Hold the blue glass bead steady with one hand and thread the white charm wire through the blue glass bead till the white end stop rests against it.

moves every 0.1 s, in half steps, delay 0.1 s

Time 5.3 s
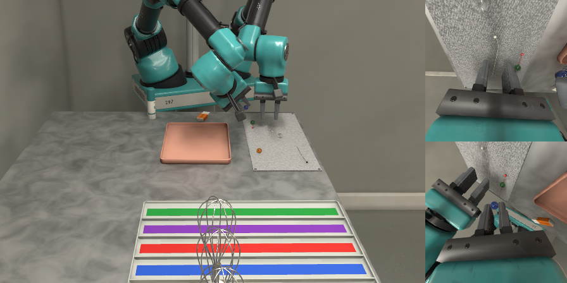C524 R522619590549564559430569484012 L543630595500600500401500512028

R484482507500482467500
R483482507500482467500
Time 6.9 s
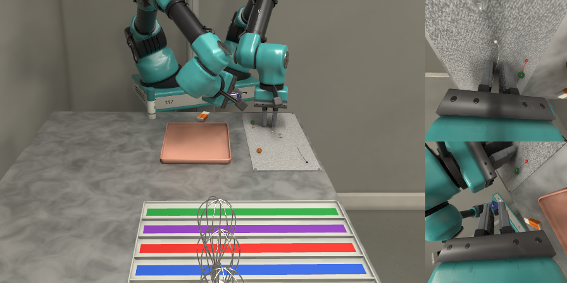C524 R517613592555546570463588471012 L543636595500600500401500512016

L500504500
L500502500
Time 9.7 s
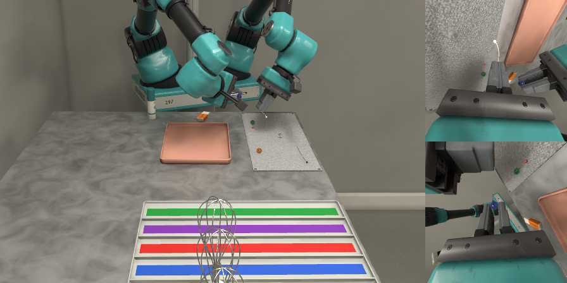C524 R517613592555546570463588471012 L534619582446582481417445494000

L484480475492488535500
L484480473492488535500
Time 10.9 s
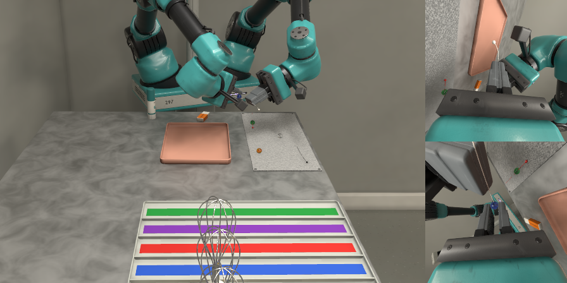C524 R517613592555546570463588471012 L525610575420545461455411489000

hold
hold
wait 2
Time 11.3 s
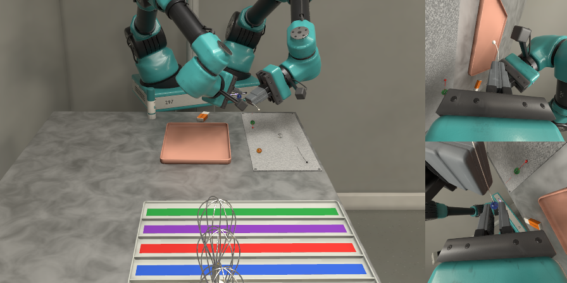C524 R517613592555546570463588471012 L525610575420545461455411489000

L499500504
L499500508
L501500508
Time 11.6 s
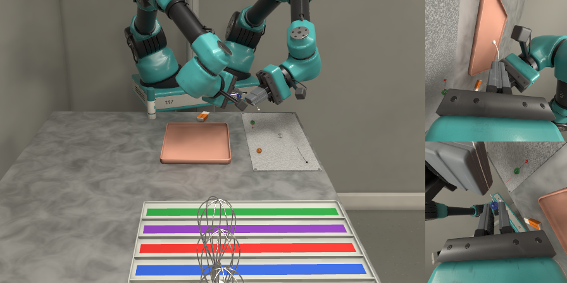C524 R517613592555546570463588471012 L525610575420545461455411489000

L501500508
hold
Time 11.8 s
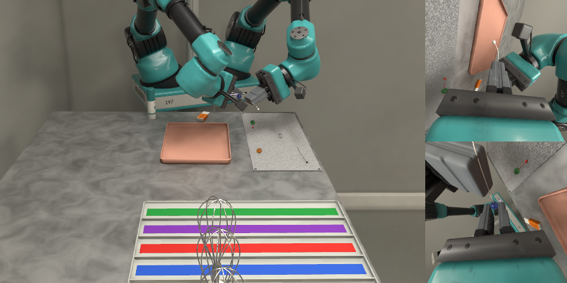C524 R517613592555546570463588471012 L525610576420545461455411489000

hold
hold
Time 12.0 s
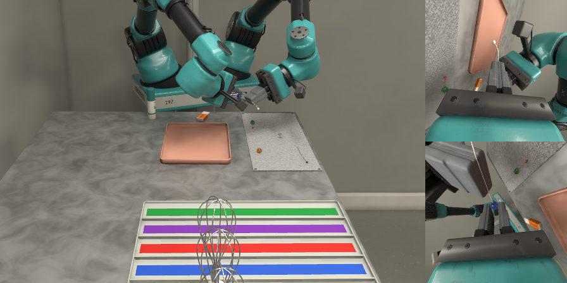C524 R517613592555546570463588471012 L525610576420545461455411490000

hold
hold
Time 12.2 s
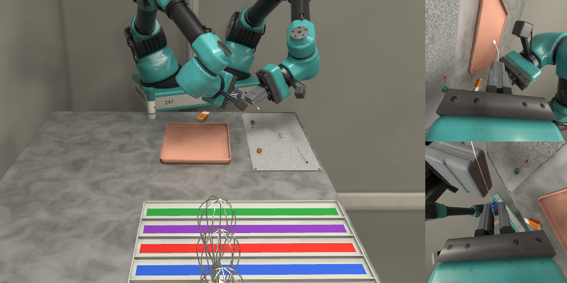C524 R517613592555546570463588471012 L525610576420545461455411490000

L498500502
hold
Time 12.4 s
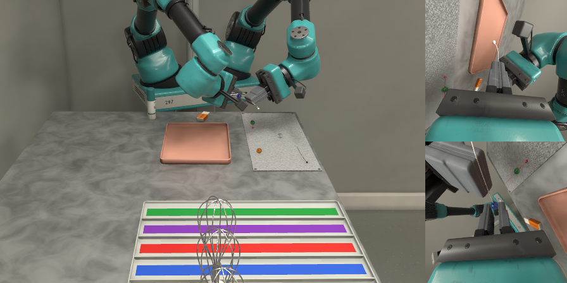C524 R517613592555546570463588471012 L525610576420545461455411489000

L497500504
L497502508
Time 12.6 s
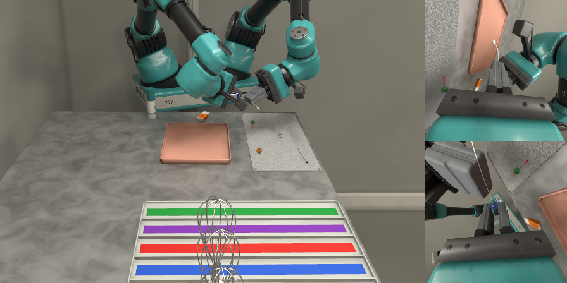C524 R517613592555546570463588471012 L525610577420545461455411490000

L496502510
L496502511
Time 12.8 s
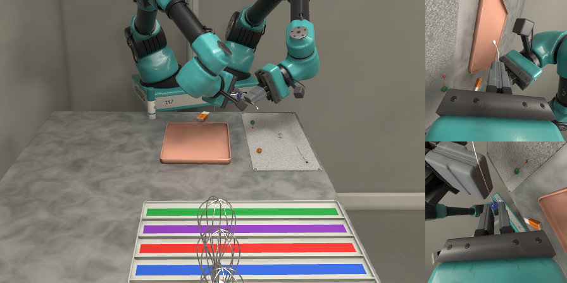C524 R517613592555546570463588471012 L525610577420545461455411489000

L495502515502500502500
L493504517506500503500
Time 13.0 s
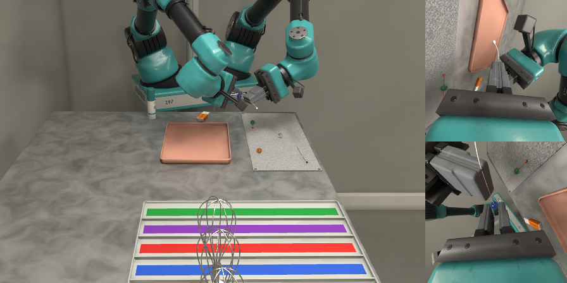C524 R517613592555546570463588471012 L524611579420545461455411489000

L493506515510500504500
L494504511511502504500
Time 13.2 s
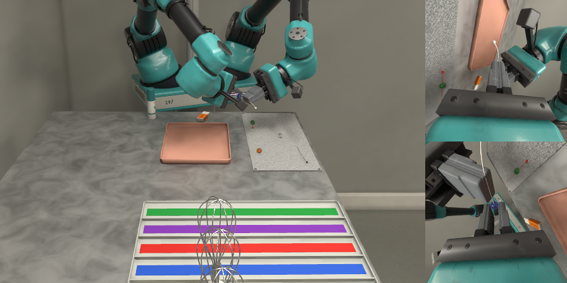C524 R517613592555546570463588471012 L524611580419545461456411488000

L499504506510502504500
L500502502
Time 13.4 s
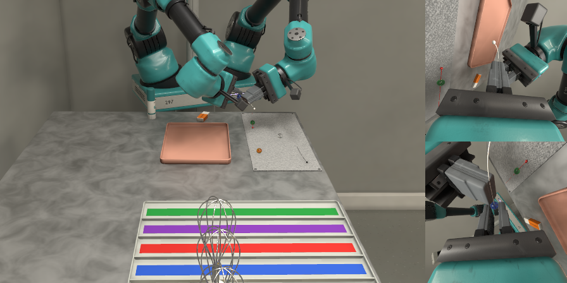C524 R517613592555546570463588471012 L523612582418545464458411484000

hold
hold
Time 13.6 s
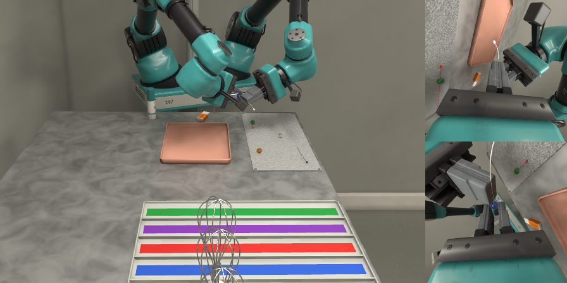C524 R517613592555546570463588471012 L523612582418545465458411483000

hold
L500500500500500500512
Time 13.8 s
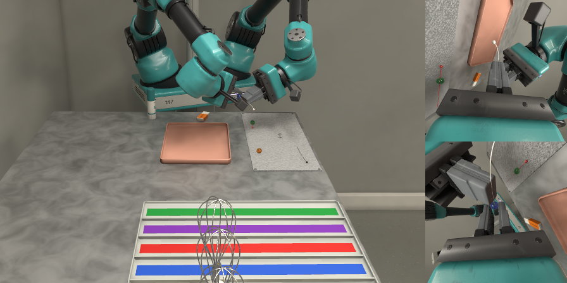C524 R517613592555546570463588471012 L523612582418545465458411483000

hold
hold
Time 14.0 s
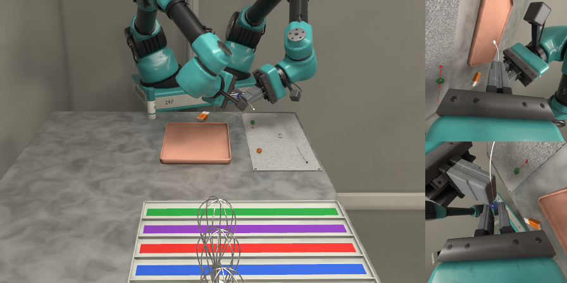C524 R517613592555546570463588471012 L523612582418545465458411483003

hold
L500500498500500500518
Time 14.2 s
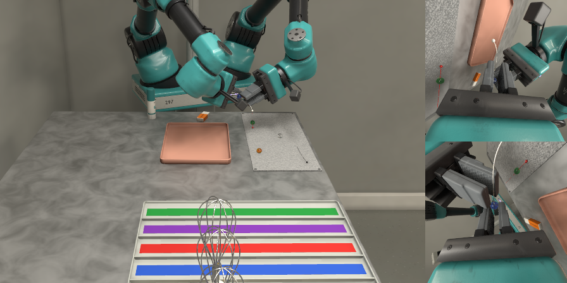C524 R517613592555546570463588471012 L523612582418545465458411483012

L501500496
L501502492502498500500
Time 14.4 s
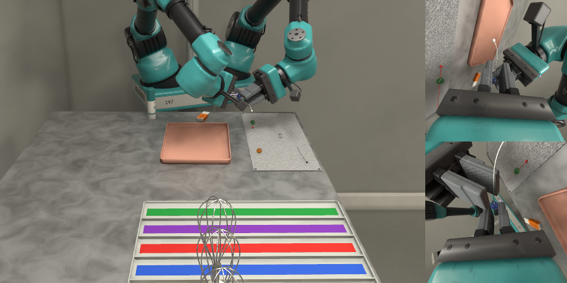C524 R517613592555546570463588471012 L523612582418545465458411483021

L502502486508494503500
L505506485515490507500
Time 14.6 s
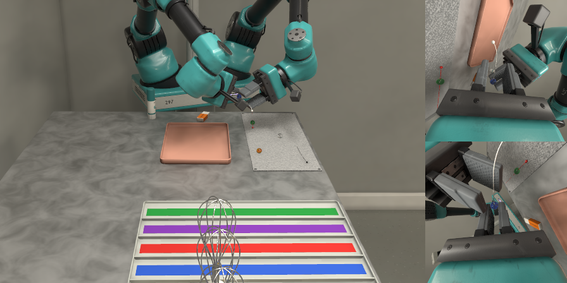C524 R517613592555546570463588471012 L523612581418545465458411482030

L505510485522486512500
L507512483528482513500
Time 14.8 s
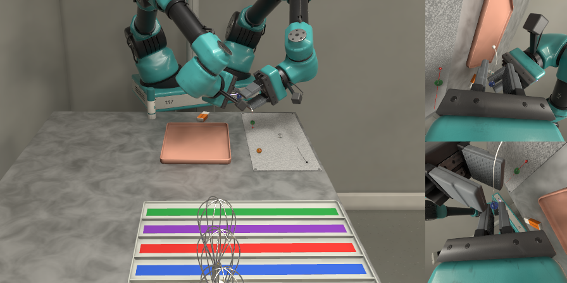C524 R517613592555546570463588471012 L524612579418545464461411476030

L507512481528480513500
L507512483528480513500
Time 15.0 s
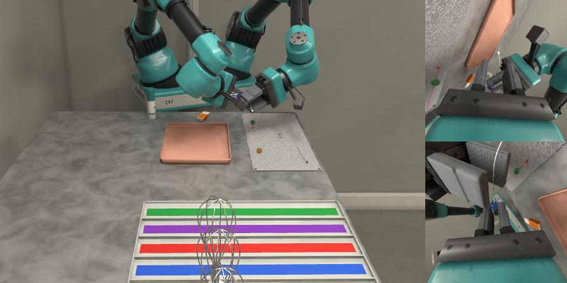C524 R517613592555546570463588471012 L524614578418545464468412464030

L507512483530482515500
L507512483530482515500
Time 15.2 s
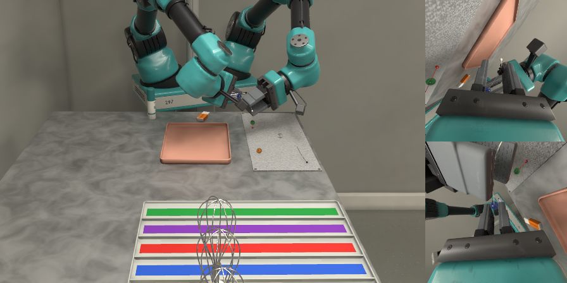C524 R517613592555546570463588471012 L525615576419545462475415453030

L507512481528480513500
L507512483528480513500
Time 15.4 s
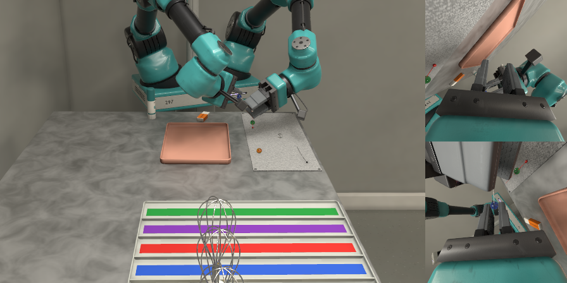C524 R517613592555546570463588471012 L526616574419544462484420442030

L509512483528482513500
L507510485526484513500
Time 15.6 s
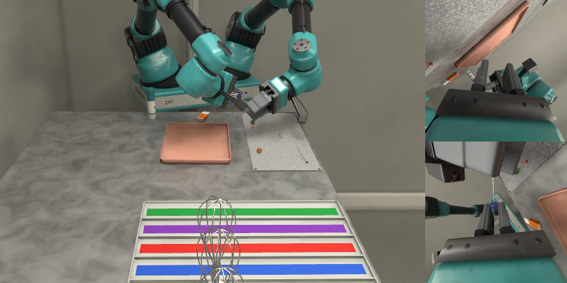C524 R517613592555546570463588471012 L526618572419545461492427432030

L504510487523486510500
L504506490515490507500
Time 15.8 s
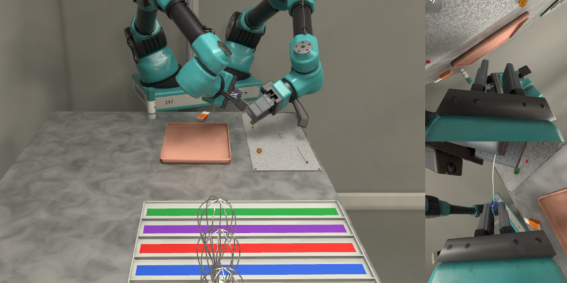C524 R517613592555546570463588471012 L527619570420545461500434425030

hold
L500500500
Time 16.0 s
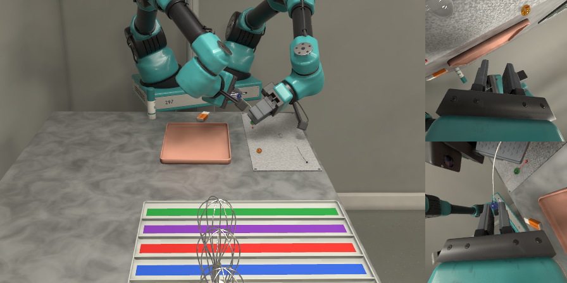C524 R517613592555546570463588471012 L528620569420545460505439421030

hold
hold
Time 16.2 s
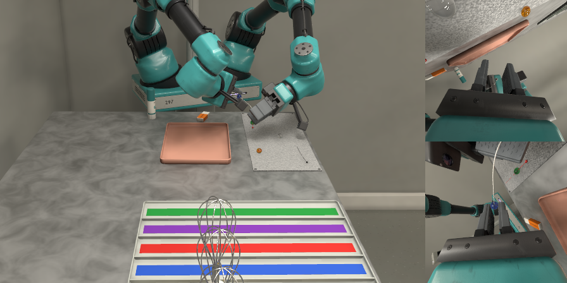C524 R517613592555546570463588471012 L528620569420545460505439421030

hold
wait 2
L502498498494502497500
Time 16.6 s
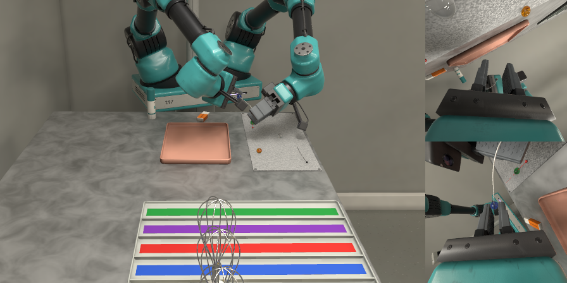C524 R517613592555546570463588471012 L528620569420545460505439421030

L502494498490506496500
L504494499489508496500
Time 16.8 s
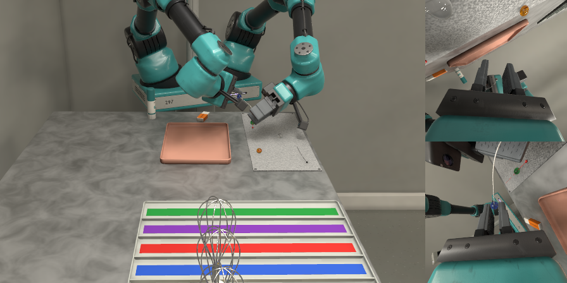C524 R517613592555546570463588471012 L528619569420545460503437422030

L505496497489506494500
hold
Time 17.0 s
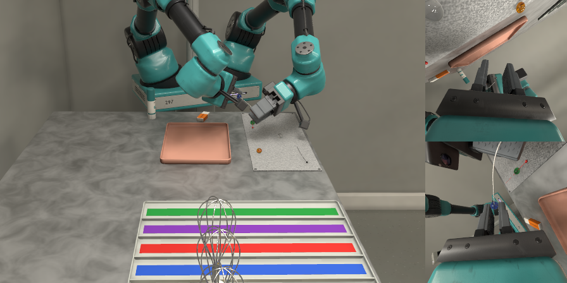C524 R517613592555546570463588471012 L528619569420545460500434425030

hold
L500500500
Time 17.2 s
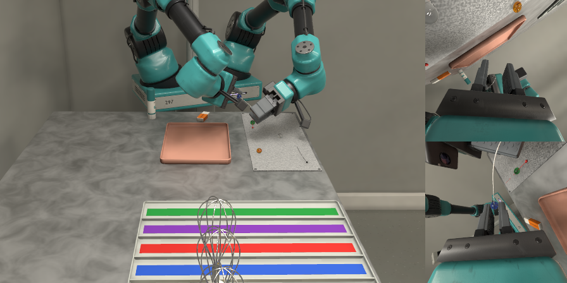C524 R517613592555546570463588471012 L529619568420545460499433426030

L500500500500500500470
hold
hold
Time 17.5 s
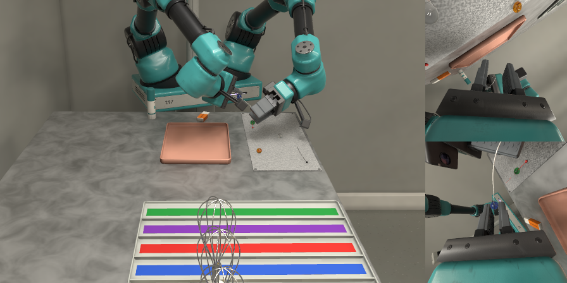C524 R517613592555546570463588471012 L529619568420545460499433426028

hold
hold
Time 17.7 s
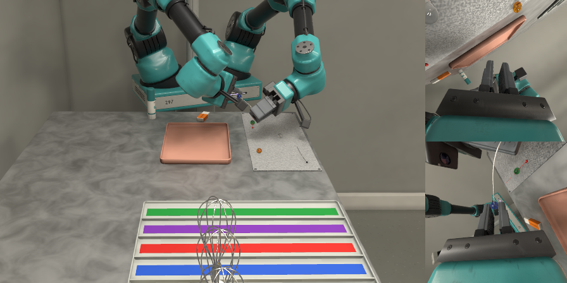C524 R517613592555546570463588471012 L529619568420545460499433426010

hold
hold
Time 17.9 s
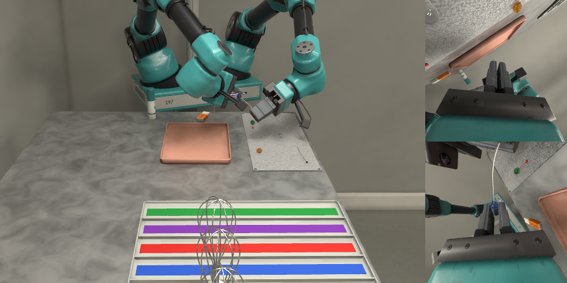C524 R517613592555546570463588471012 L529619568420545460499433426004

hold
L497494504493502495500
L494488509488504490500
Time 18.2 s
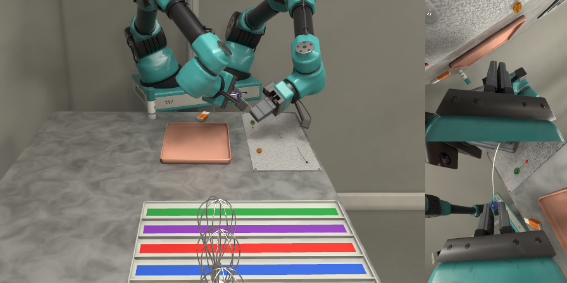C524 R517613592555546570463588471012 L529619568420545460499433426003

L491484515482506485500
L490486521480506484500
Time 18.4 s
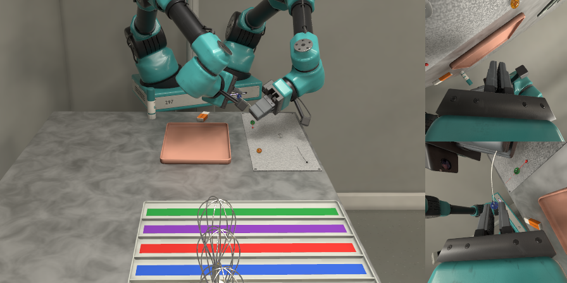C524 R517613592555546570463588471012 L528617569421546459495429430003

L487488528482502487500
L486494534487500492500
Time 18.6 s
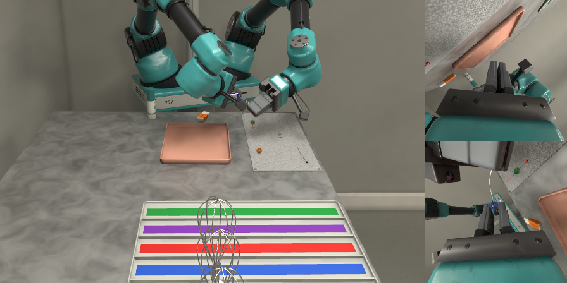C524 R517613592555546570463588471012 L527616571423547457489424436003

L486498534489502496500
L486500532489502496500
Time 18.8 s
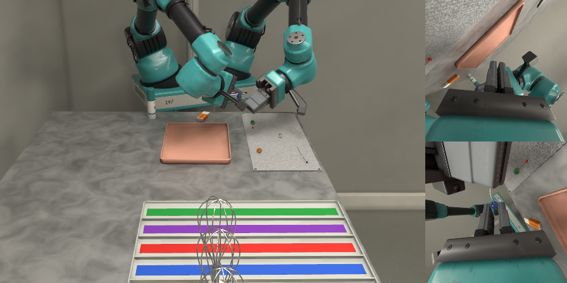C524 R517613592555546570463588471012 L525615575425548454487421440003

L489498527483500493500
L493494519475500490500
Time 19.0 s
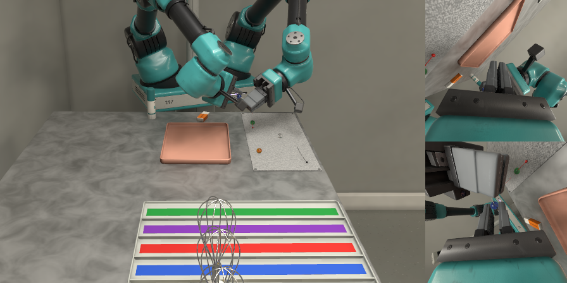C524 R517613592555546570463588471012 L524615579425547453485419443003

L496494511475500490500
L497496508481500493510
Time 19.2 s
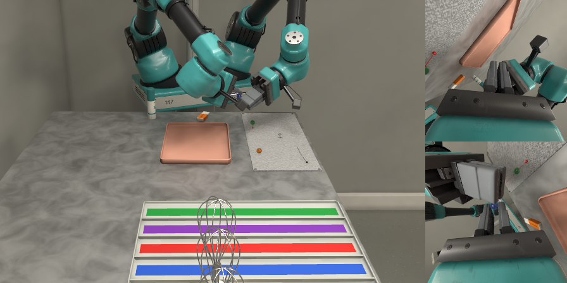C524 R517613592555546570463588471012 L523614581427545448482415451003

L499496504490500496500
hold
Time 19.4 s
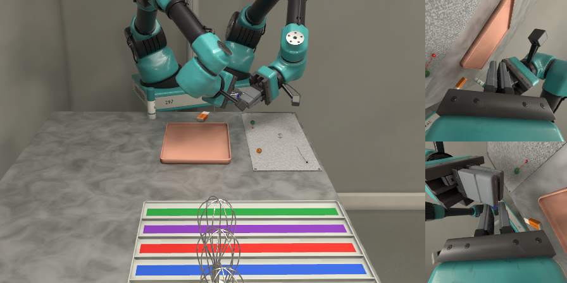C524 R517613592555546570463588471012 L523614582429543445479412458008

hold
L500500498500502500500
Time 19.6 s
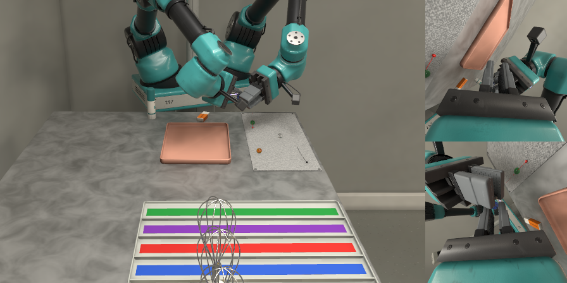C524 R517613592555546570463588471012 L523614582429543444479411459013

L499500492496514497500
L500502488493528493500
